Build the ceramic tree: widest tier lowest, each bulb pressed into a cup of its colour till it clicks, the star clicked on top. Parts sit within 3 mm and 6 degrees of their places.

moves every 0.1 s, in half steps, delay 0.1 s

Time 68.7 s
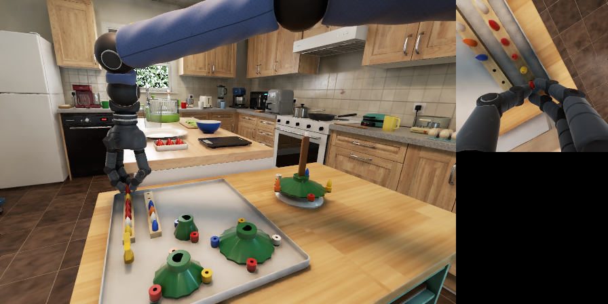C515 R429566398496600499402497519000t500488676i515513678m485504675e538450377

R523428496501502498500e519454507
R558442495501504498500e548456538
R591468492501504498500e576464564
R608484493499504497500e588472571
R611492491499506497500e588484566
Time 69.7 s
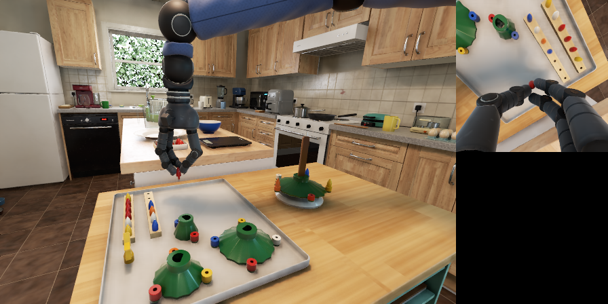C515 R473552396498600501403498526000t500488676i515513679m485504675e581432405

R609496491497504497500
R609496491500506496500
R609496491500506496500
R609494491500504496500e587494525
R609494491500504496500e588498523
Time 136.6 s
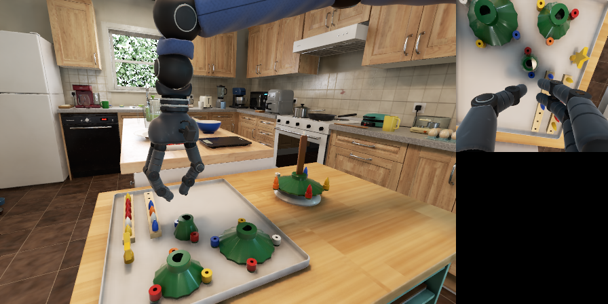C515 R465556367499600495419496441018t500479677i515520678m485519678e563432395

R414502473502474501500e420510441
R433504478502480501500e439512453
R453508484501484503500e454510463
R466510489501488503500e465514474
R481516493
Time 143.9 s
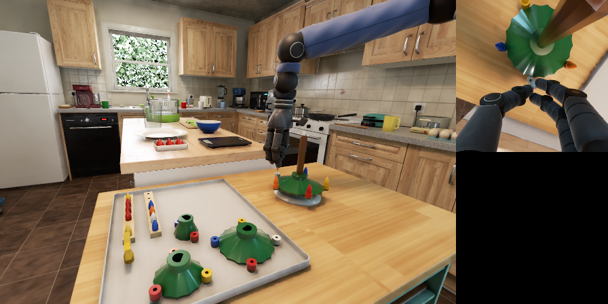C515 R545556432497600495434495425000t500491676i515515679m485506675e649433420

R503504503491500501500
R504506506489500502500
R503506503489500500500
R502504501494500500500
hold
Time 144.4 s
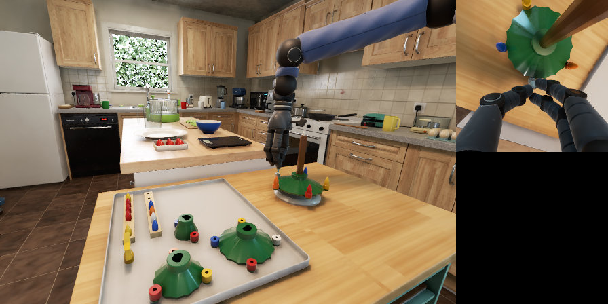C515 R546558433497599487434488426000t500491676i515515679m485506675e649435420

hold
hold
hold
Rt500506498i500486494
hold
hold
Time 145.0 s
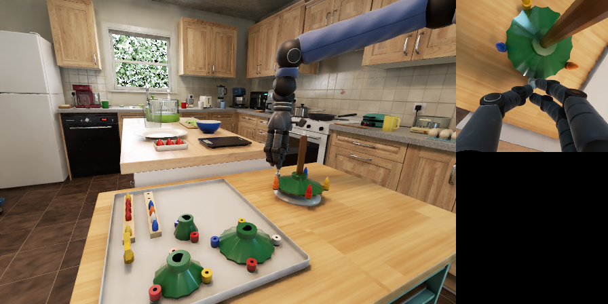C515 R546558433497599487434488425000t500490677i515514679m485505675e649435420

R499500497
R499502497
R501502498497500501500
R501502498
R501502498
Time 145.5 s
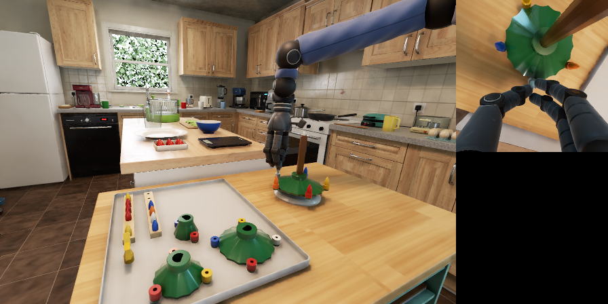C515 R546559433496599486434487426000t500490677i515514678m485505675e649436421

R499502497
R500502496
hold
hold
R501500498i500489495m500499500
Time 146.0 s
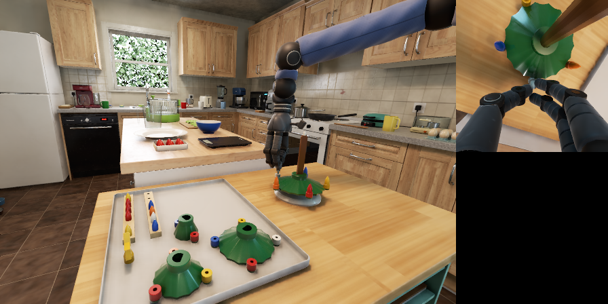C515 R546560433496599486435487426000t500490677i515514678m485505675e649437421

hold
hold
hold
R501494498e496494499
R501488496e496492499
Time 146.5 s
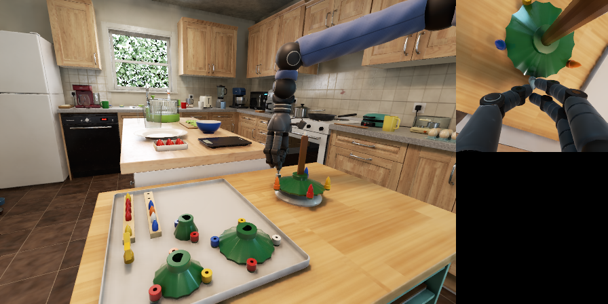C515 R546560433496599486435486426000t500490677i515514677m485505675e649436420

R501484496
R501484496t500508496i500489496
hold
hold
hold
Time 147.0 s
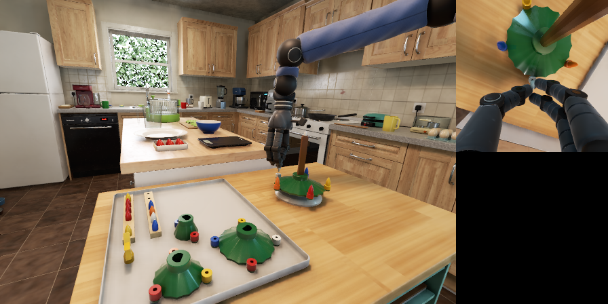C515 R546557433496599486434487426000t500490677i515514678m485505675e650434420

hold
hold
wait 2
R501496496503498499500
R502496494506496500500
R501498492510492502500
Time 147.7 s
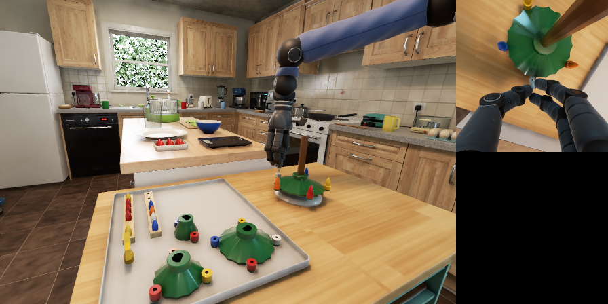C515 R546557433496599488436488424000t500490677i515514678m485505675e650434420

R500498489513488501500
R499498491514486501500
R499498491514486501500
R501498492510490502500
R500498494506494502500
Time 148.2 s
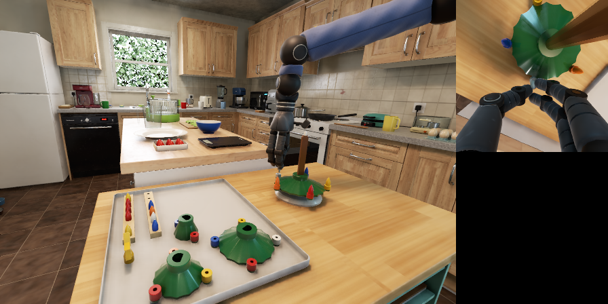C515 R546558432496600499444497417000t500490677i515514678m485505675e651432420

R500498496504498501500
hold
hold
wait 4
R499498497
R498500499
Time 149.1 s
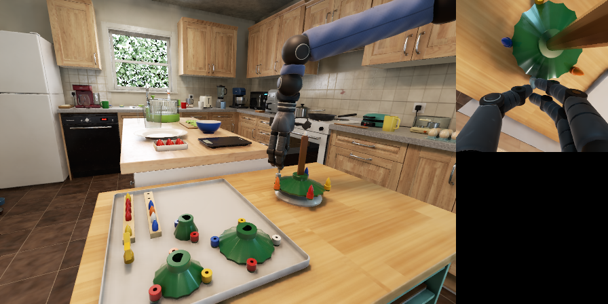C515 R546558431495600500445497416000t500490677i515514678m485505675e651432420

R498502499
R499502497498498499500
R499502497
R499502497500500500500
hold
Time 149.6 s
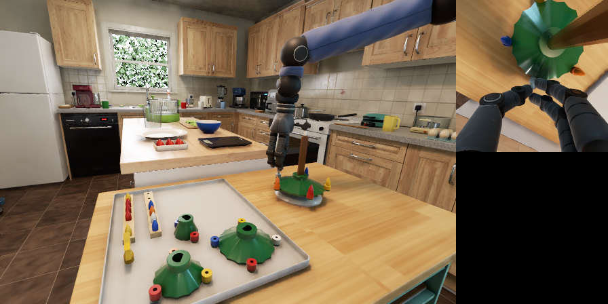C515 R546559432496600499446497416000t500490677i515514678m485505675e650433420

hold
hold
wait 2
R501502498t500513494i500484494m500495498
R501506498t500519490i500480491m500491495
R501510498t500520490i500479491m500491496
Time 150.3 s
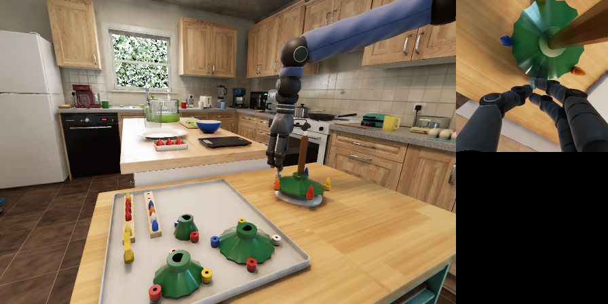C515 R546560432495600499446497416000t500490676i515514678m485504675e650434420

R501512498t500519491e504524506
R503518497e508532507
R505524498t500518491e503536508
R503526499t500520489i500481493e502530507
R503522499
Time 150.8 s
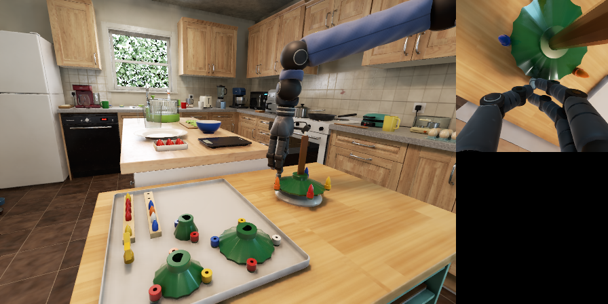C515 R546562432495600499446497416000t500491676i515514677m485502674e651439421

R503522497
Rt500515492i500486495m500495497
R501514496t500505498i500495499m500498499
R501506496t500499500i500500501m500501500
R500498496t500498500i500502500m500502500
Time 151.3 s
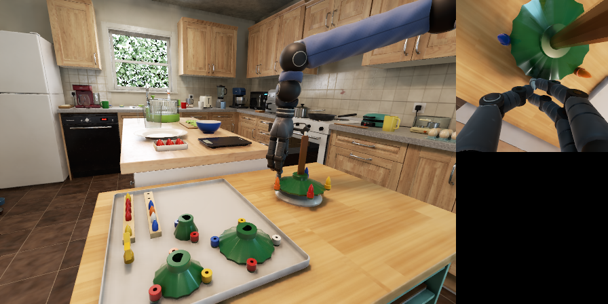C515 R546563432495600499446496416000t500491675i515515677m485503674e651439421

R498492495t500497500i500503500m500504500
R498492495t500496500i500504500m500505500
Rt500490500i500507500m500511502
Rt500491501i500506501m500512503
Ri500502501m500510503
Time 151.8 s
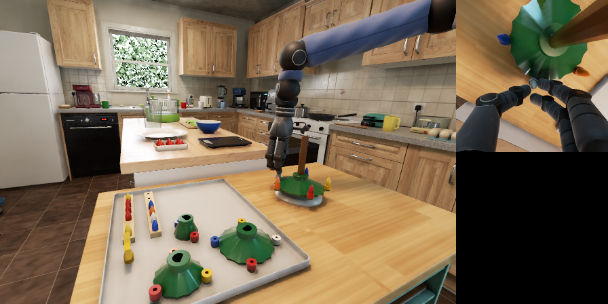C515 R546562432495600499446497416010t500483676i515521677m485511675e651438421

Ri500497500m500506502
Ri500496500m500503501
Rm500502501
hold
hold
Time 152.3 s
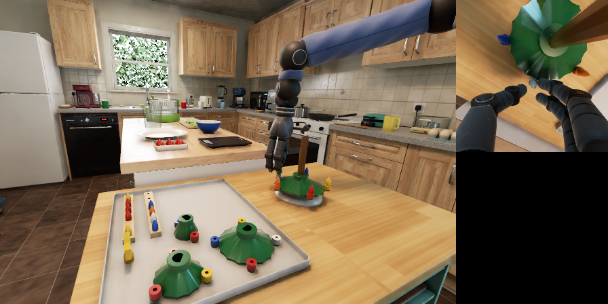C515 R546562432495600499446497416018t500479677i515520678m485519678e651438421

R500486496
R500474496t500496500i500504500m500504500
R497454492t500487500i500513500m500513500
R494440483e503472493
R482442452501498498500e488468493
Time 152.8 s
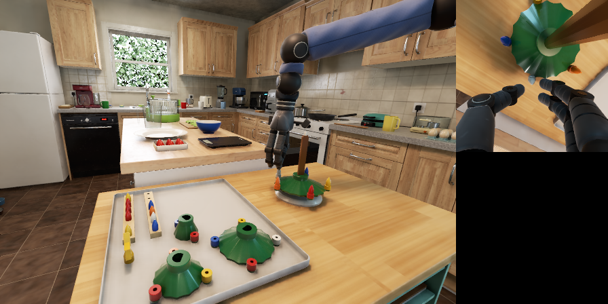C515 R545553430495600499446497416037t500469677i515529678m485529678e652434420

R468456421501494498500m500504500e470476495
R459468407501494498500e457480496
R458478402499494497500e454482497
R460486403499494497500
R461492401499494497500
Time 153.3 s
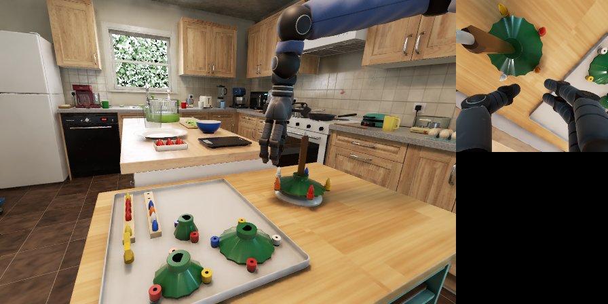C515 R535546407497600500450498413044t500466677i515532678m485532678e641428418

R459498401499494497500
R459504401498494499500e434494494
R459506401500494500500
R461506401501494498500
R461508401499494497500
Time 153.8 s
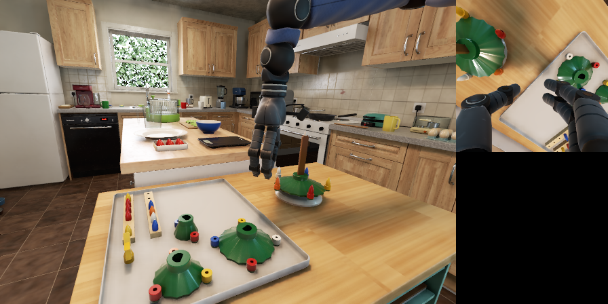C515 R525547380499600501455500411044t500466677i515532678m485532678e621425416

R460510403498494499500e424500486
R461510406498494499500
R463508413500494500500
R472508429500494500500
R480508447
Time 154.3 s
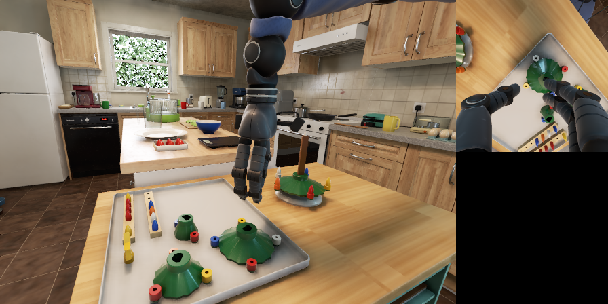C515 R515550357500600501460500408044t500466677i515532678m485532678e600425411

R487512463
R490514470498498499500
R494518483
R497520492e491512501
R500518496
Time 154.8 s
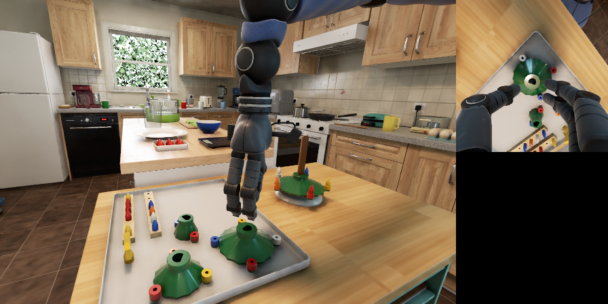C515 R512555351500600500461500408044t500466677i515532678m485532678e593428410

R501510496
R501504498
hold
hold
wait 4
R501506498
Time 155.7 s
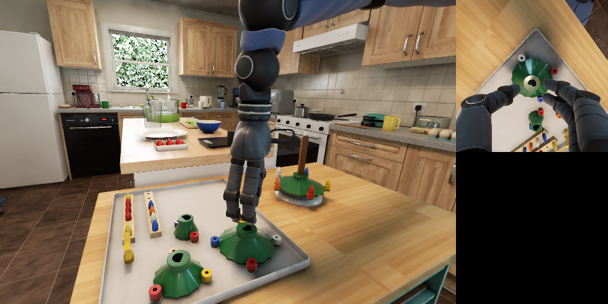C515 R512557351500600500461500408044t500466677i515532678m485532678e593429410

R499516497
R499528497
R498534499
R500534500
R501526498t500504500i500496500m500495500
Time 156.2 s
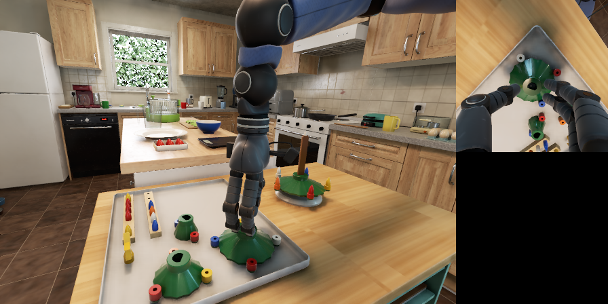C515 R512565351500600499461500408044t500466677i515532678m485532678e591435411

R499520497t500505500i500495500
R499516497t500505500i500495500m500495500
Rt500500499i500495500m500495500
R501502496t500504499i500497499m500497499
Rt500512496i500492497m500491497
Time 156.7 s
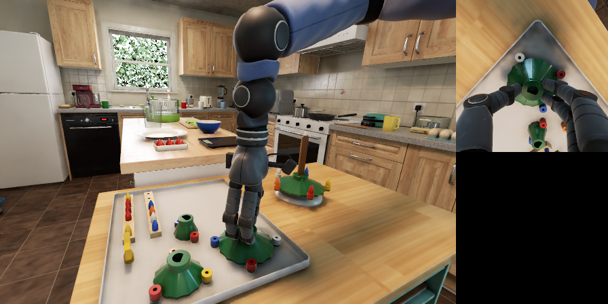C515 R512568351500600500461500408037t500468677i515528678m485528678e590438411

Rt500520494i500488496m500487496
Rt500521493i500487496m500486496
hold
Ri500487496
Rm500485495
R499496497
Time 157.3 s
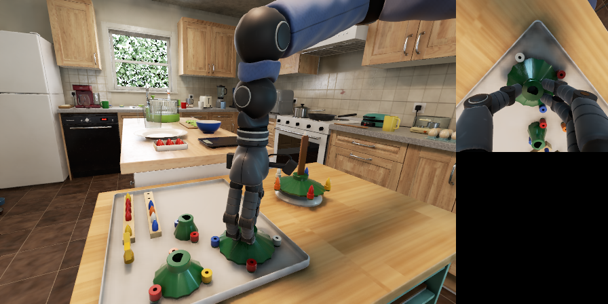C515 R512568351500600499461499408034t500471676i515527677m485527678e590438411

R499490497
R499478497e503484497
R501458498e508470495
R503442499502498501500e517464496
R508426507502488501500e530456499
R515422517500476500500e543452500
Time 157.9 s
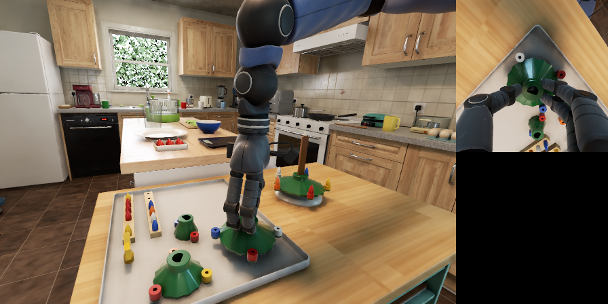C515 R513559352500600500462500407034t500471676i515527677m485527678e594429410

R521432523498468499500e549458502
R523448528501464498500e548468504
R523456530501462498500e545472505
R523460528500462500500e546476503
R524460526500462500500e546476503
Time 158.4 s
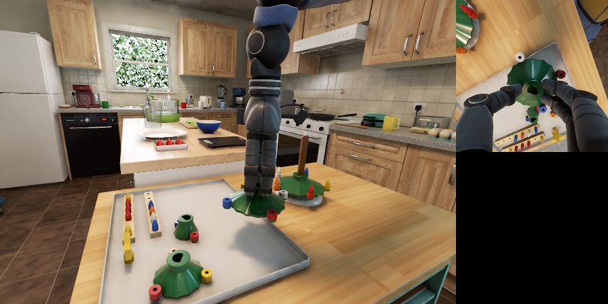C515 R518544359500600500494500400034t500471676i515527677m485527678e607419411

R524460526501462498500e544480502
R523460528501462498500e544480502
R523462528500462500500e547480501
R524460526500462500500e547482501
R524460526500462500500e544482498
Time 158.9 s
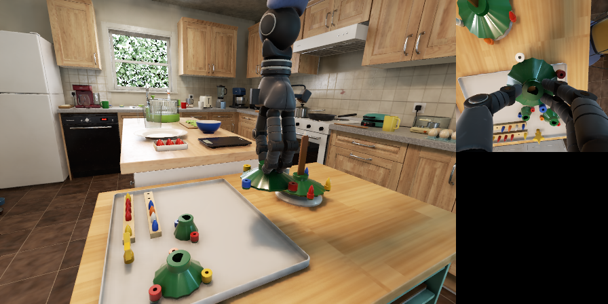C515 R525535368500600500529500404034t500471676i515527677m485527678e619413411

R524460526501462498500e544480498
R523460528501462498500e542482497
R523460528500462500500e544486498
R523462528500462500500e544484498
R524462526500464500500e543484495
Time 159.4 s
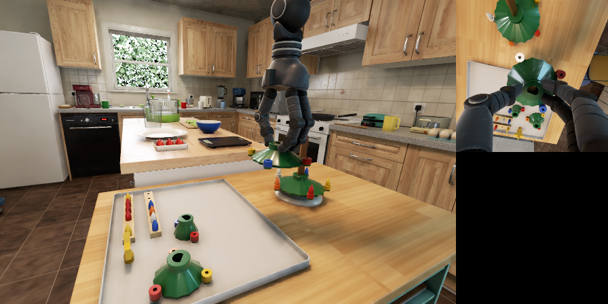C515 R531525376500600499561500421034t500471676i515527677m485527678e631408410

R524460526502462501500
R523462528503462499500
R523464528501462498500
R523470528501462498500
R525472529500462500500
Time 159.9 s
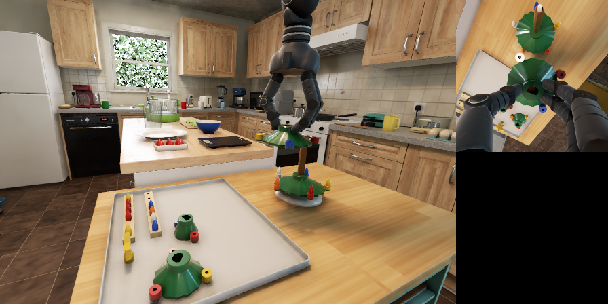C515 R538516385500600500585500448034t500471676i515527677m485527678e642404408

R527476530500464500500e538494496
R527478530500464500500e534476485
R527482530500462500500e529468479
R527484530502462501500e532478484
R526490532503462499500e530496494
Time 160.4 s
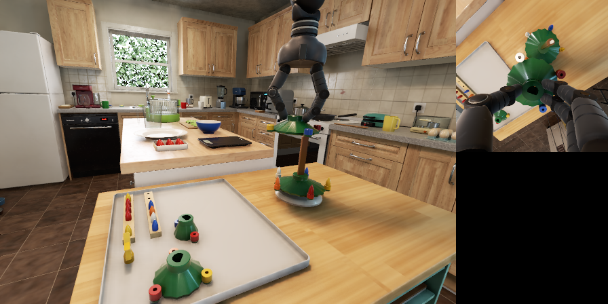C515 R545511394500600499598500481034t500471676i515527677m485527678e652398405

R527494534501462498500e530504499
R527496534500462500500e532508502
R528496532500462500500e532508502
R529496531503464499500e528508500
R528498528503466499500e526508499
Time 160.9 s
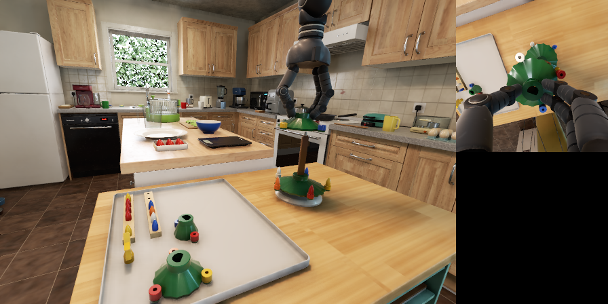C515 R553511404500600499599500517034t500471676i515527677m485527678e660399405

R522498526500472500500e525508501
R520498525500480500500e521508502
R519500522500488500500
R517502517
R513504511
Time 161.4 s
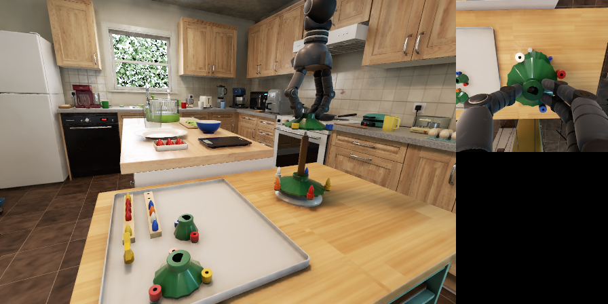C515 R559512411500600500593501536034t500471676i515527677m485527678e666401405

R507502505
R502500501
hold
hold
hold
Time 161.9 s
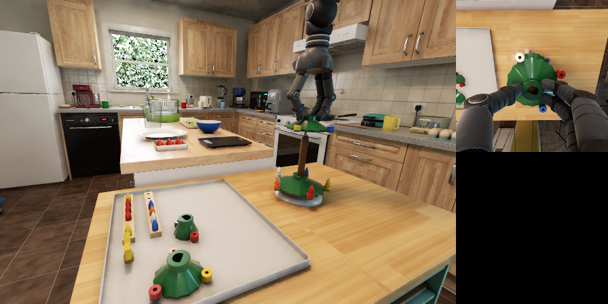C515 R560514413500600500593500535034t500471676i515527677m485527678e666402405

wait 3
R500502496501498498500
R498510495501496496500
R497518497
R499522497501498498500
R501524496
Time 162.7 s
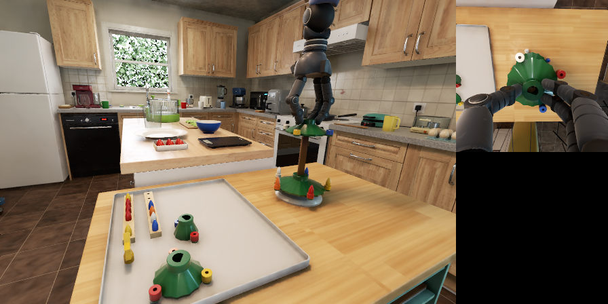C515 R560518413502600500593498537034t500471676i515527677m485527678e663403406

R501524496e497514507
R501526496e497514507
R501528496e496518509
R501536496e495522513
R501544496e494526515
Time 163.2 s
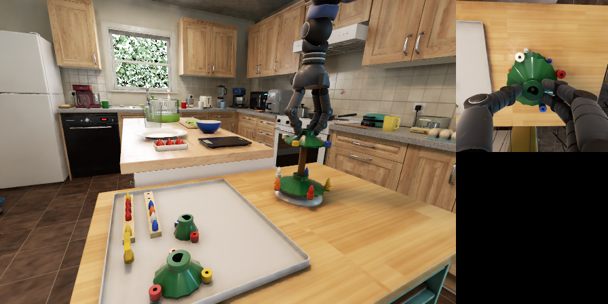C515 R560527413502600500593498538034t500471676i515527677m485527678e662407408

R501548496e492530516
R500548496e493532517
R500546496e498544521
R501544496e501556524
R501546496
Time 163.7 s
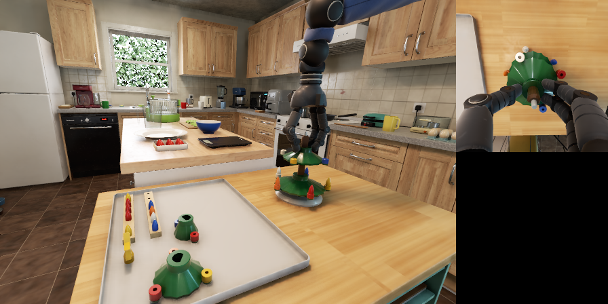C515 R560540413502600500593498538034t500471676i515527677m485527678e660416413

R500544496
R500534496
R501522496
R501516496
R501512496
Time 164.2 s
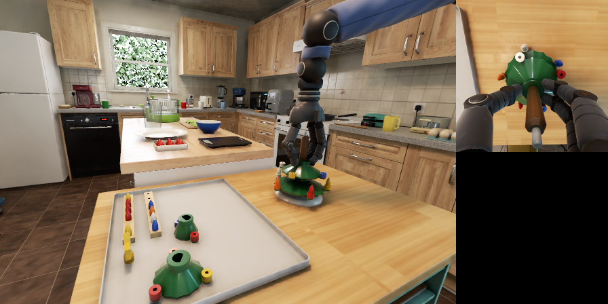C515 R560550413502600500593498538034t500471676i515527677m485527678e658422415

hold
R500502496t500514496i500489497m500489497
Rt500505499i500496499m500496499
Rt500499500i500501500m500501500
Rt500498500i500502500m500502500
Rt500496500i500503500m500503500
Rt500496500i500504500m500504500
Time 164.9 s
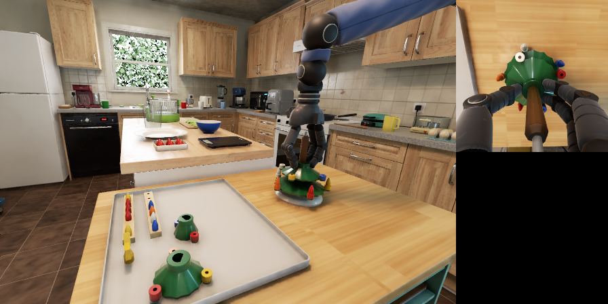C515 R560551413502600500593498538038t500469676i515530678m485529678e658422416

Rt500495500i500505500m500506500
Rm500506500
R501496498m500503500
hold
Rm500499500
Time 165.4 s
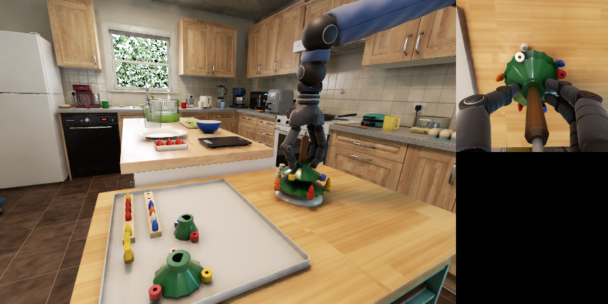C515 R560551413502600500593498538049t500464676i515535678m485536678e658423416

hold
hold
R499486497
R500472496
R500448496e513478490
R501426498e517468485
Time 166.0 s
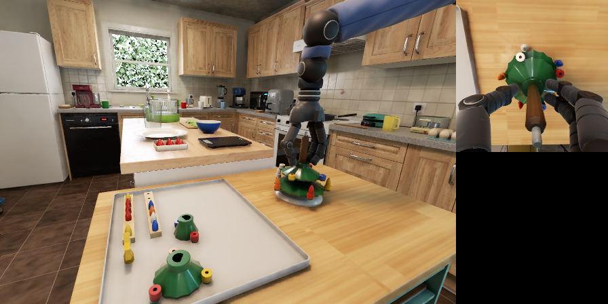C515 R560546413502600500593498538049t500463676i515535678m485535678e660420414

R499406497e517464483
R496398494t500503500i500496500m500496500e514458480
R478408485t500511500i500489500m500489500e492456482
R456430474498498499500i500489500m500489500e464462488
R432470461500496500500t500511500i500489500m500488500e432476497
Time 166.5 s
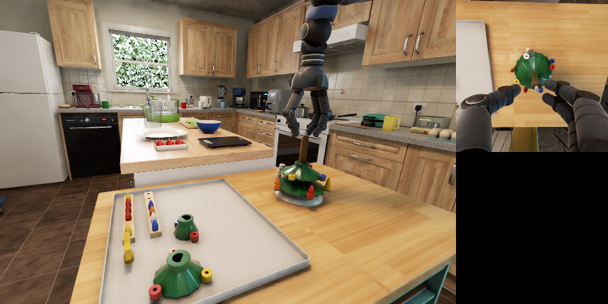C515 R556522410501600500592499538033t500472676i515527678m485527678e659408409

R416510450501496498500t500502500i500498500m500498500e411490504
R410530446501496498500t500509497i500493498m500493498e399502506
R407530447t500501500i500499500m500499500e400506504
R410528446501496503500t500508497i500493498m500493498e403508501
R412528444t500499502i500500501m500499501e404512499
